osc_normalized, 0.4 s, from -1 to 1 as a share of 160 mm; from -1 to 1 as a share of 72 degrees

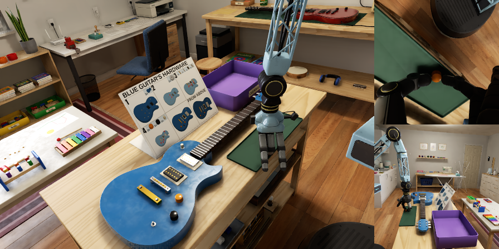R 461 176 18, -2 2 -100, -77 63 3, 20, tips 0 -23 158, 30 125 157, 0 21 160, -30 125 157. Camera -12 812 698, 70 -43 -57, -59 -80 -12

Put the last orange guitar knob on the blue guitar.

[0.000, 0.000, 0.000, 0.000, 0.000, 0.000, 0.97, 0.000, -0.004, -0.004, 0.000, -0.049, 0.039, 0.000, -0.020, -0.014, 0.000, -0.042, 0.039]
